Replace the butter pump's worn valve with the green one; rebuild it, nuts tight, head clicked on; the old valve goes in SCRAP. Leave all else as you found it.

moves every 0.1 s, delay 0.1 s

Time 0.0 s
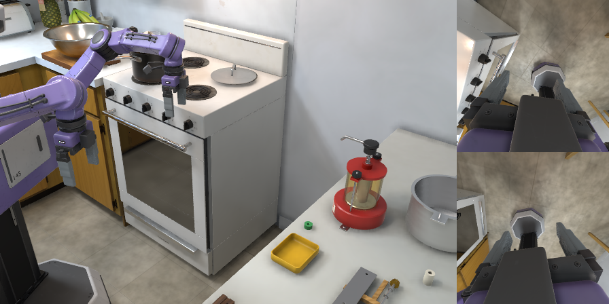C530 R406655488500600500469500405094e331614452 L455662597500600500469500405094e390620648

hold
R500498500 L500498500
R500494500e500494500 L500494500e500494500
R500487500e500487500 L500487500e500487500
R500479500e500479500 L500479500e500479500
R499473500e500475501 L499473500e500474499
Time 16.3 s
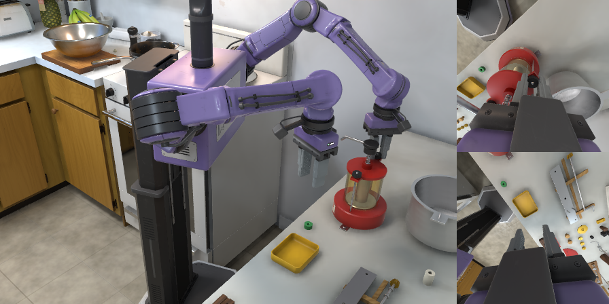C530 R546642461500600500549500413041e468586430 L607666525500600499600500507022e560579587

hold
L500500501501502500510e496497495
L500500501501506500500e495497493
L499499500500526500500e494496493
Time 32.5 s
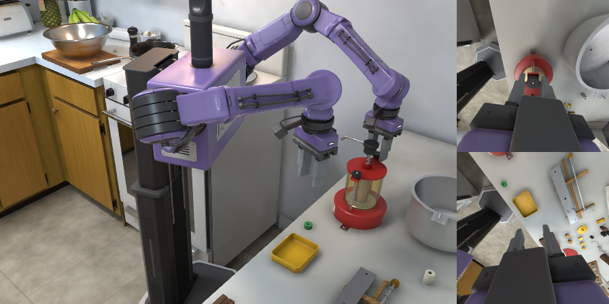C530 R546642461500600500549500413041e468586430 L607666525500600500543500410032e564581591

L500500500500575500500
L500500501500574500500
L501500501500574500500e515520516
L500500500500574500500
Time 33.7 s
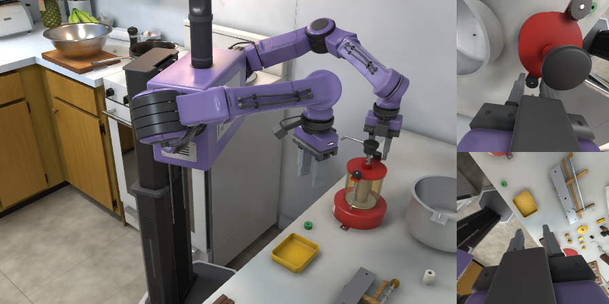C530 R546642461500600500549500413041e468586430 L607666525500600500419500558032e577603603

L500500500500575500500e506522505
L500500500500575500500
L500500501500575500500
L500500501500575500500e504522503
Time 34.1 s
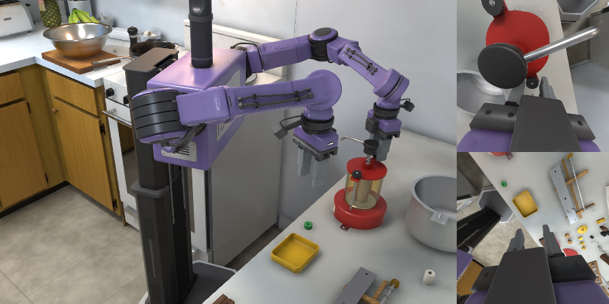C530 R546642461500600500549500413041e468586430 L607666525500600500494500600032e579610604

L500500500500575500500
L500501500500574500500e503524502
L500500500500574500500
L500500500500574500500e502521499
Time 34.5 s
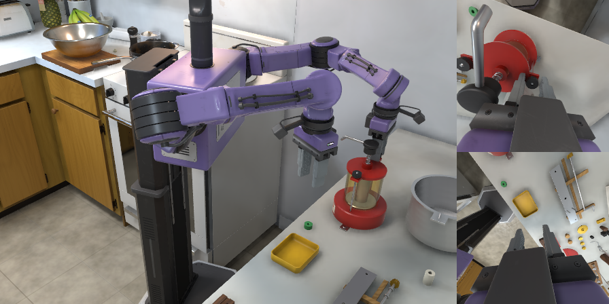C530 R546642461500600500549500413041e468586430 L607666526500600500573500569032e580617605

L500500500500575500500
L500500500500571500500e501521498
L500500500500551500500
hold
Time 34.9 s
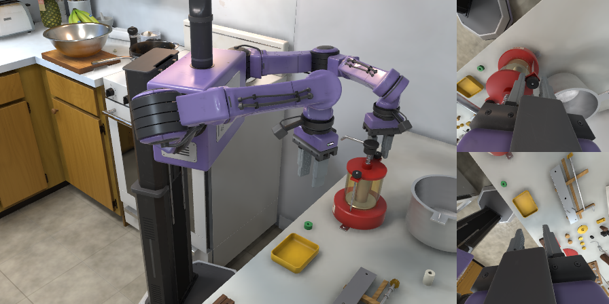C530 R546642461500600500549500413041e468586430 L607666526500600500600500500032e580622604

L500500500500509500500
hold
hold
hold
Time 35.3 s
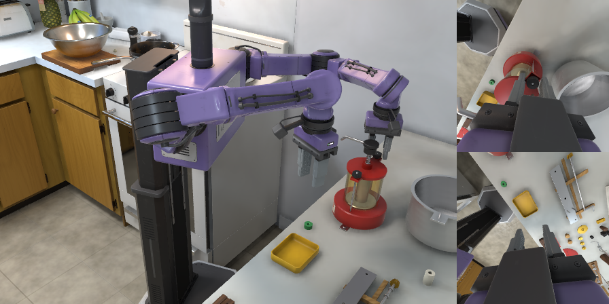C530 R546642461500600500549500413041e468586430 L607666526500600500597500476032e580624604

L500500500500499500468
L500500500500494500500
L500500500500475500500
L499500500500453500500e500489501
L499499500500435500500
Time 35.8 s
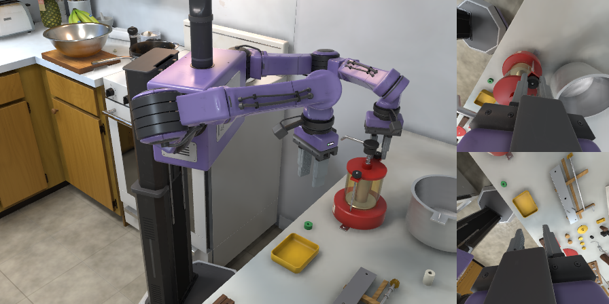C530 R546642461500600500549500413041e468586430 L608666526500600500600500491023e580622604

L499499500500428500500
L500499500500426500500e498479501
L500499500500425500500
L500499500500425500500e497480500
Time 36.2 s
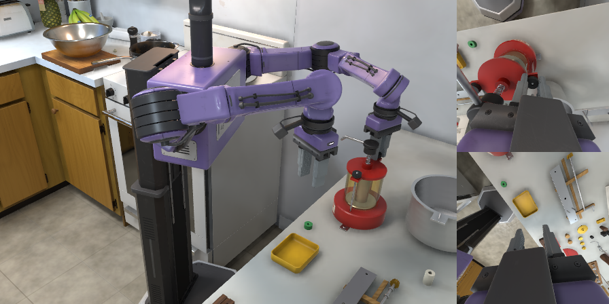C530 R546643461500600500549500413041e468586430 L607666525500600500574500567023e580615605

L500499500500425500500
L500499500500425500500e496479498
L500498501500425500500
L500498501500425500500e495480497
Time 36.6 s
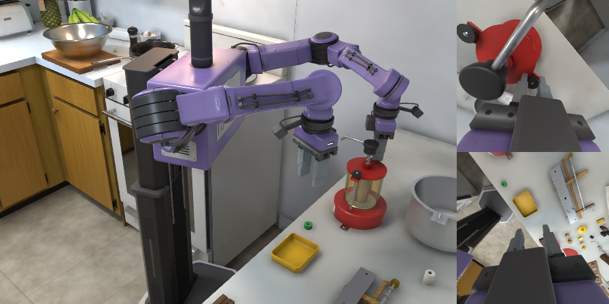C530 R546642461500600500549500413041e468586430 L607666525500600500495500600023e578608604

L500498501500425500500
L500498501500425500500e493478495
L500498501500425500500
L500498501500425500500e492478493
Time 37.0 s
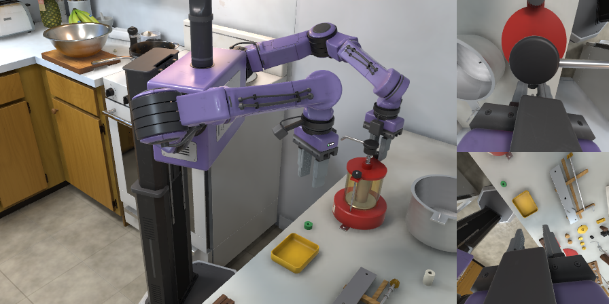C530 R546642461500600500549500413041e468586430 L607666525500600500420500560023e576600603

L500497501500425500500
L500497501501425500500e490479492
L499497501501426500500
L499497501501426500500e488479489
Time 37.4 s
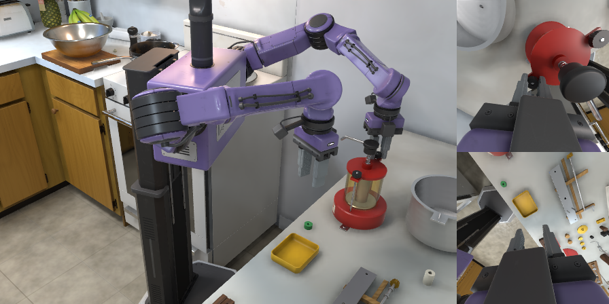C530 R546642461500600500549500413041e468586430 L608666525500600500403500476023e573593600

L499497501500425500500
L499497501500425500500e486479487
L499496501500425500500
L499496501501425500500e484481484
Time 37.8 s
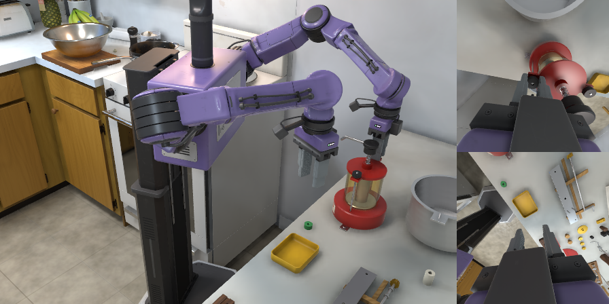C530 R546643461500600500549500413041e468586430 L608666525500600500456500410022e568586595

L499496501501425500500e483481483
L499496501500425500500e483483482
L499496501500425499500e481483481
L499496501501426499500e480485480
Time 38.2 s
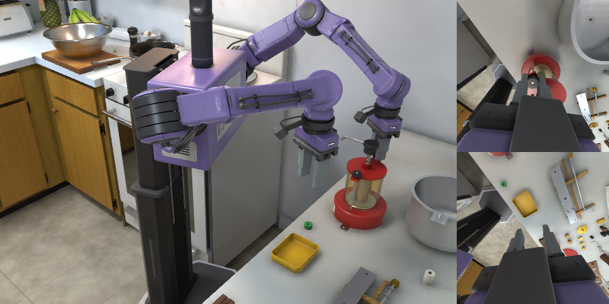C530 R546643461500600500549500413041e468586430 L607666525499600500542500409022e562580590

L499497501501426500500e480487478
L500500500500426500500
L500500501500429500500
L500499500500449500500
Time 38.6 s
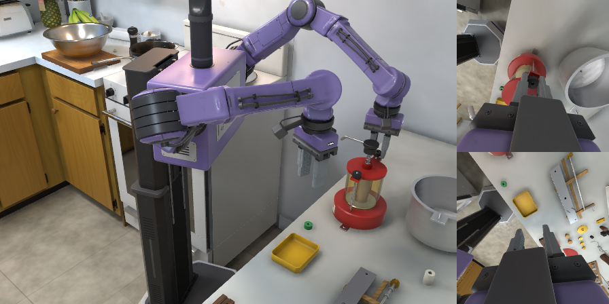C530 R546642461500600500549500413041e468586430 L607665525500600500596500473022e555576582

L500499500500473500500e494498494
hold
hold
hold
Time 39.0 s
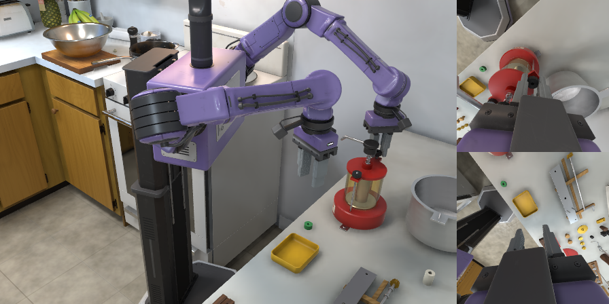C530 R546642461500600500549500413041e468586430 L607665525500600500600500507022e554575580

hold
R507500508500501500500 L499489500500507500500
R517500517500503500500 L499478501500515500500
R530501531500505500500 L500465503500529500500
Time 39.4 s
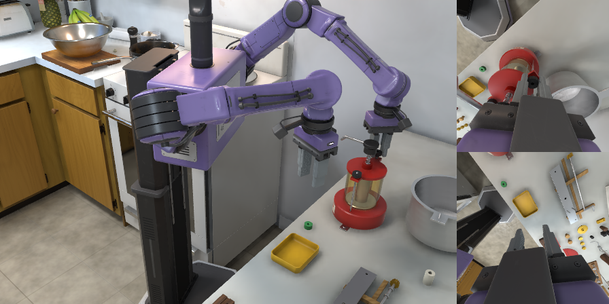C530 R547642462500600500548500412041e470585431 L607663525500600500600500503022e553575581

R540502541500507500500 L501460509500542500500
R545502547500508500500 L504467523500553500500e507492537
R548502549500509500500 L505479539500560500500e511495550
R548502550500509500500 L507492553500563501500e514500560
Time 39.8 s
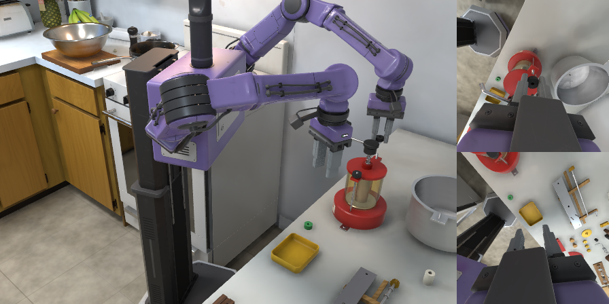C530 R560643475500600499541500409041e488580440 L608651529501600500590499456022e555572592

R548502550501509499500 L507500558500565501500e514505564
R548502550501509499500 L507513556501565500500e516514561
R546502547501509499500 L505528548501564500500e517522554
R539502539500507499500 L503545533501556500500e520529539
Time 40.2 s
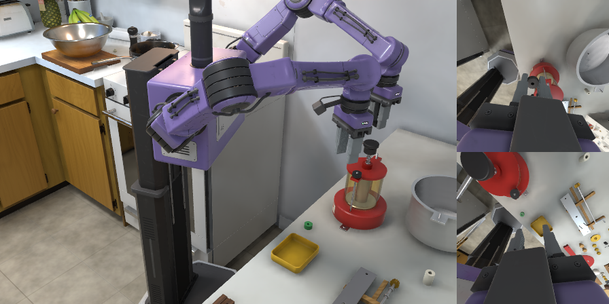C530 R577644491499600499531500405041e506579453 L611652548500600500534499406022e560575613

R530501529500505499500 L502558520500547500500e522532524
R517500517500503499500 L501566509500539500500e523534511
R508500508 L500569502500534500500e523535503
L499569499500531500500e522536498
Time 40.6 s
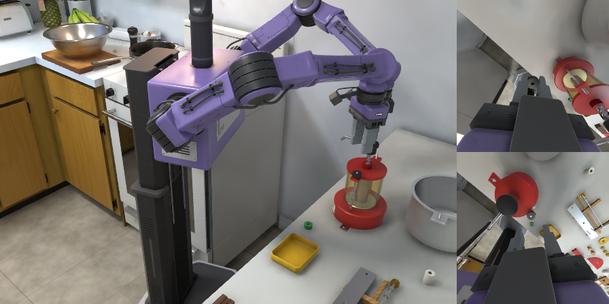C530 R586644500500600499526499403041e513580460 L612669555500600500485500401022e566583619

L499568499500530499500e521537496
L500566500500529499500
L500561500500526499500
L500549500500519500500
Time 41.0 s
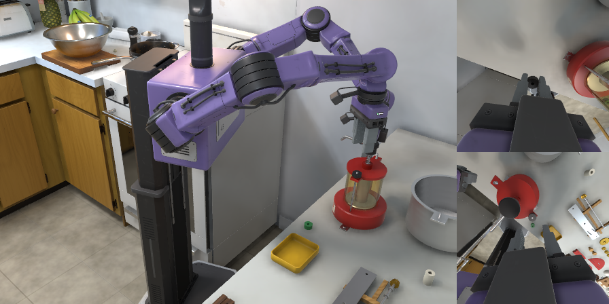C530 R587644501500600499525499403041e513580461 L612695555500600500447500415022e575599617

L499535500499512500500
L500523500
L499517500
L500511500e502508499
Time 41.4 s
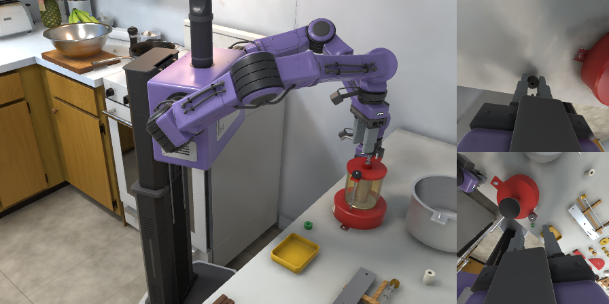C530 R587644501500600499525499403041e513580461 L611707555500600500435500424022e577605615

Le501505500
hold
hold
hold
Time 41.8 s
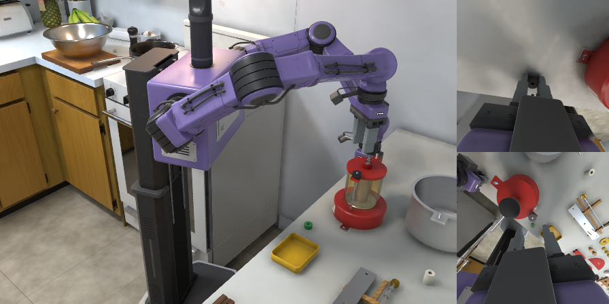C530 R587644501500600499525499403041e513581461 L612709555500600500435500424022e577606615

L500500500500500500518
hold
hold
hold
Re502506494
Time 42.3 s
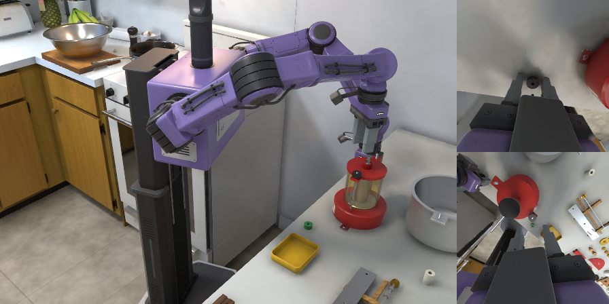C530 R587644501500600499525499403041e513581461 L612709555500600500435500424040e577606615

Re506517487
Re509527481
Re511533480
R500500499e512535482
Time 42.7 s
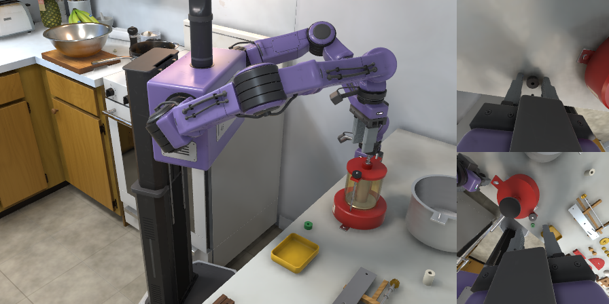C530 R587644501500600499525499403041e516588456 L612709555500600500435500424040e577606615

R500500499e512536485
R500502499500503500500e511535488 L499498500
R500510500500510500500e512543490 L499489500
R500519500500518500500e517566492 L501477501
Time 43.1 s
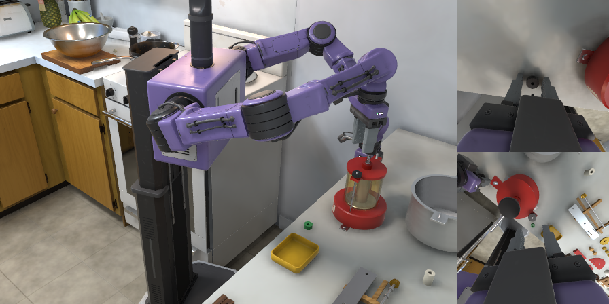C530 R587645501500600499522499402041e520600451 L611708555500600500435500424040e577605615

R500528500500527500500e519586498 L505463503
R500532499500532500500e516593506 L510454506e496486507
R500535499500533500500e509584513 L517449510
R500534500500530500500e503568515 L523446514
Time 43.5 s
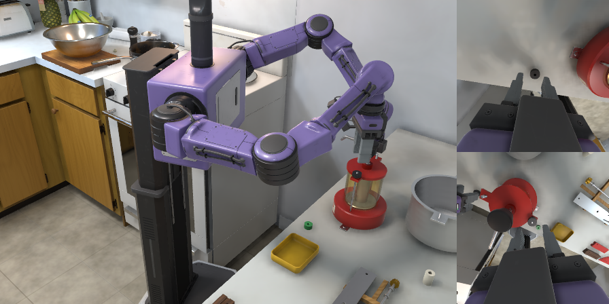C530 R587654501500600500489500401041e525629452 L614694557500600500435500424040e575599619

R500530500500521500500e499549512 L526444516
R500525500 L527443517
R500521500 L527443516
R499518500 L528443516
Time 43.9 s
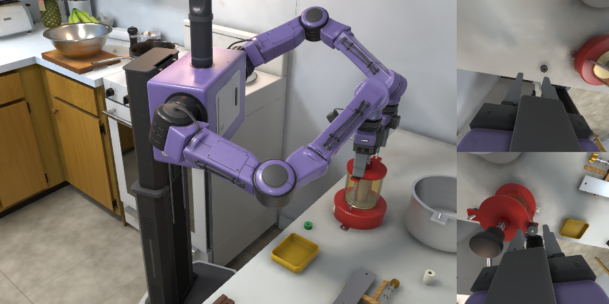C530 R587664501500600500471500404041e525642455 L624675562500600499435500424040e572594623

R499512500 L528443516
L528444517e497491495
R500502500 L528444517e498493492
L527446516e500495489
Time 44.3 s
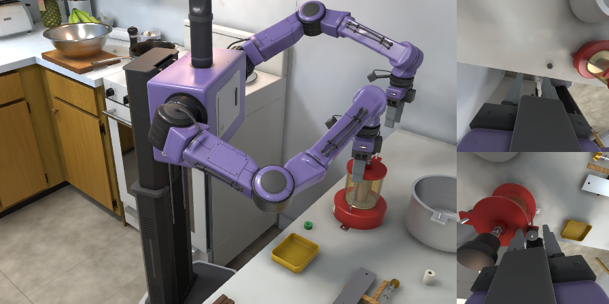C530 R586667501500600500471500404041e524645455 L633656568500600500435499424040e570591622

L523454513
L517465510
L510480506
hold
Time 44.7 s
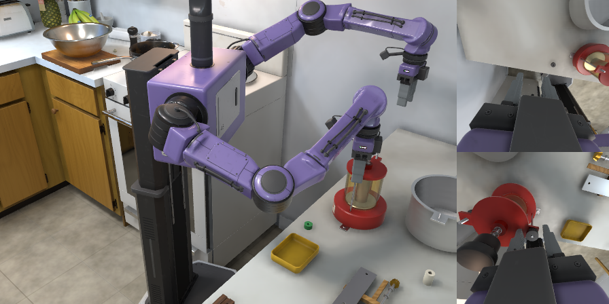C530 R587667501500600500471500404041e524645455 L640642571500600500435499424040e570589618

hold
hold
R500500500500500500460 L500500500
hold
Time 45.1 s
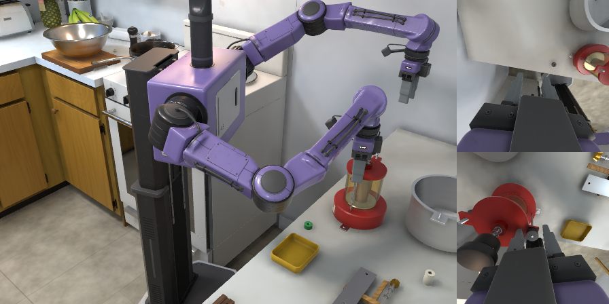C530 R587667501500600500471500404025e524645455 L640642572500600500435500424040e570589618

hold
hold
R500500498500498500500
R500500498500479500500
R500499498500455500500
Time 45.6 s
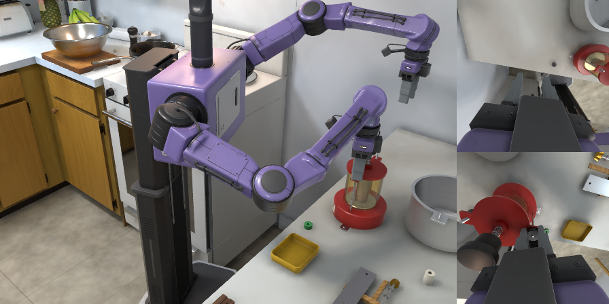C530 R587667501500600500473500404022e524645455 L640642572500600500435500424040e570589618

R500499498500435500500
R500499498500427500500
R500499498500425500500
R500499498500425500500
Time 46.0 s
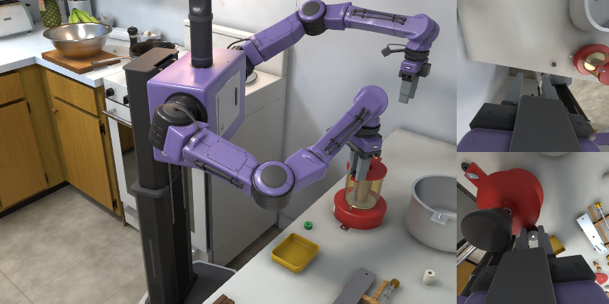C530 R587667501500600500552500415022e524639453 L640642572500600500435500424040e570589618

R500499498500425500500
R500499498500425500500
R500499498500424500500
R500499498500424500500e499483495
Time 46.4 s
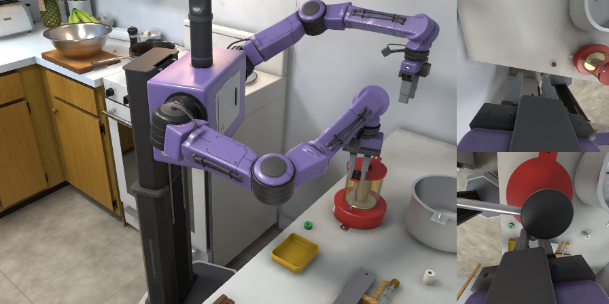C530 R587667501500600500599500485022e523633450 L640642572500600500435500424040e570589618

R501499498500424499500
R501499498500425499500
R501499498500425499500
R501499498500425499500
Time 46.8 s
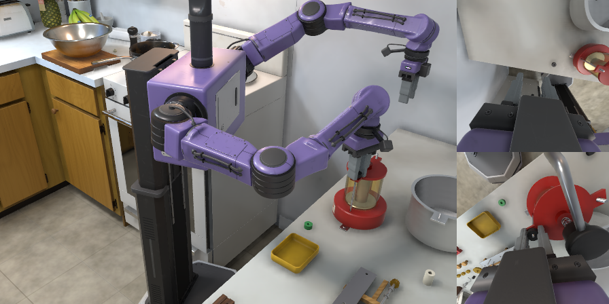C530 R586667501499600500574500567022e523628449 L640642572500600500435500424040e570589618

R501499498500424499500
R501499498500424499500
R501499498500424499500e498485498
R501499498500425500500
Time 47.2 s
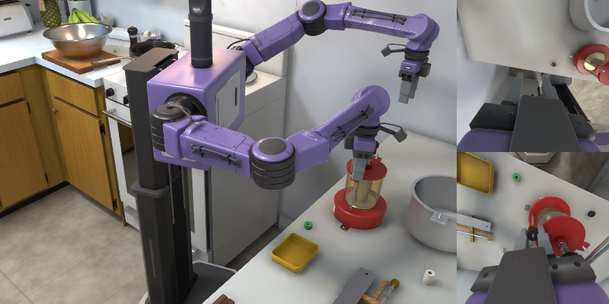C530 R586667501500600500496500600022e522622448 L640642572500600500435500424040e570589618

R501499499500425500500
R501499499500425500500
R501499499500424500500e498489499
R501499499500424500500
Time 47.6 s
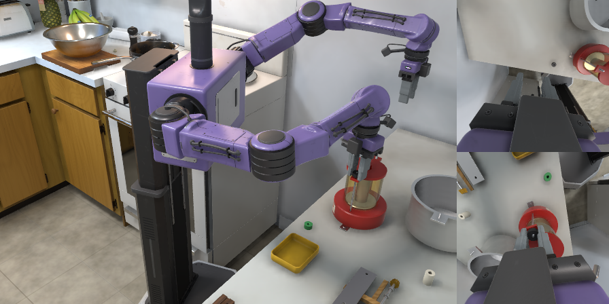C530 R586667501500600499421500561022e522617448 L640642572500600500435500424040e570590618

R501499499500424500500
R501499499500425500500
R501499499500425500500
R501499499500425500500
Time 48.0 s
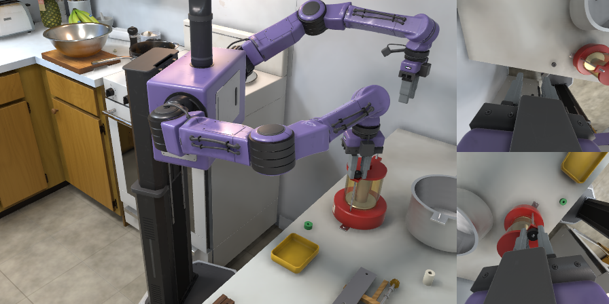C530 R587667501500600499403500477022e521613448 L640642572500600500435500424040e570589618

R501499499500425500500
R501499499500425500500e499493501
R500499499500425500500
R500499499500427500500
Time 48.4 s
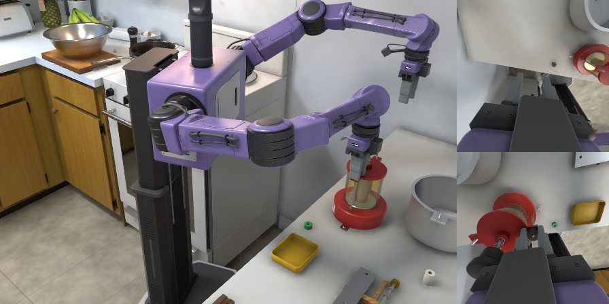C530 R587667501500600499455500411022e521610449 L640642572500600500435500424040e570589618

R500499499500446500500
hold
hold
hold
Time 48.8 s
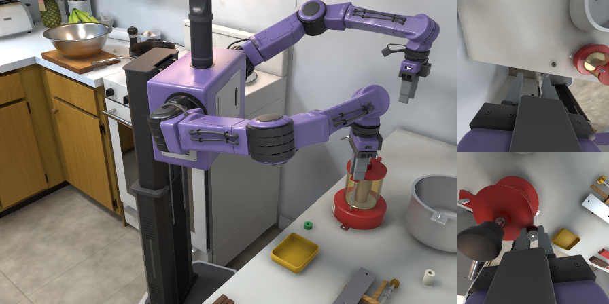C530 R587667501500600499501499400022e521608449 L640642572500600500435500424040e570589618

hold
R500499499500501500510
R500499499500506500500
R500499499500525500500
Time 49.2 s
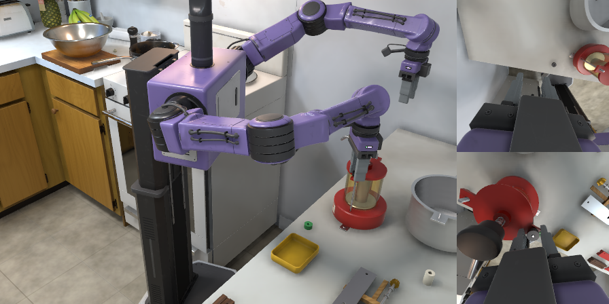C530 R587667501500600499501499400032e521608449 L640642572500600500435500424040e570589618

R500500500500547500500
R500500500500564500500
R500500500500572500500
R500499500500574500500e501512498
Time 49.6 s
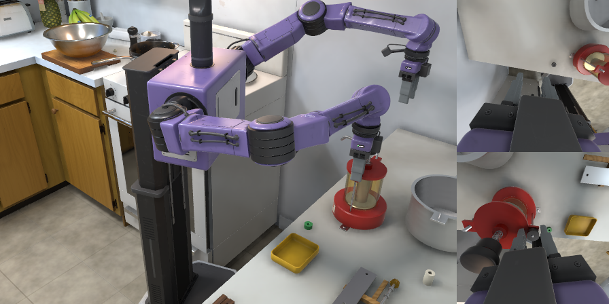C530 R587667501500600499441499420032e521610449 L640642572500600500435500424040e570589618

R500500500501575500500
R500500500500575500500
R500500500500575500500
R500500500500575500500
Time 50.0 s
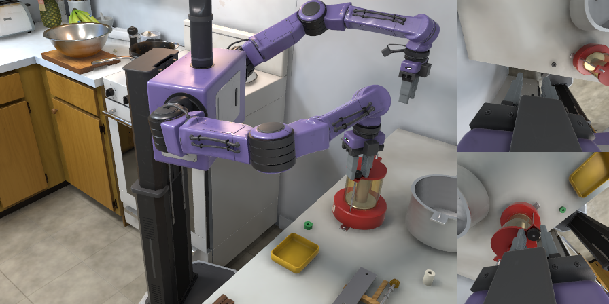C530 R587667501500600500400500494032e522614448 L640642572500600500435500424040e570589618

R499500500500575500500
R499500500500575500500e501516498
R500500500500575500500
R500501500500575500500
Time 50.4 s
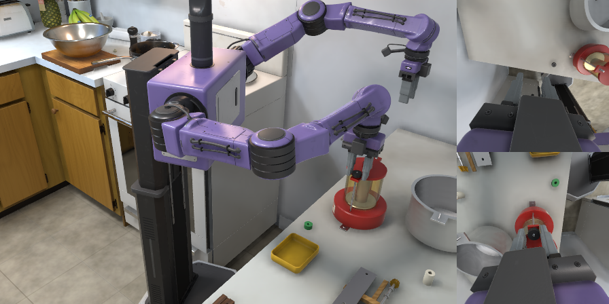C530 R587666501500600500432500573032e522618448 L640642572500600500435500424040e570589618

R500501500499575500500
R499500500499575500500
R499500500500575500500
R500499500500575499500
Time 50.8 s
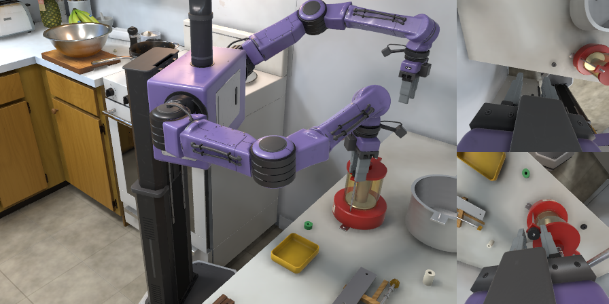C530 R587667501500600500513500599032e522623448 L640642572500600500435500424040e570589618

R500500500500575500500e501517502
R500500500500575500500
R500501500500575500500
R500500500500574500500
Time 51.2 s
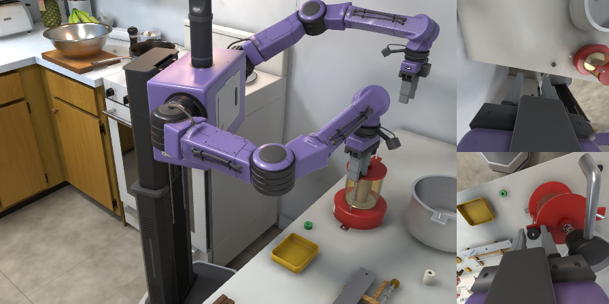C530 R587667501500600500585500553032e523628449 L640642572500600500435500424040e570589618

R500500500500574500500
R499500500500574500500e502519506
R500500500500575500500
R500500500500575500500
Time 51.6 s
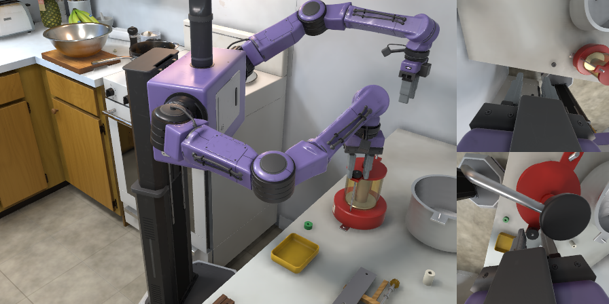C530 R587667501500600500595499469032e523634450 L640642572500600500435500424040e570589618

R500500500500575500500
R500500500500575500500
R500500500500575500500
R500500500500575500500
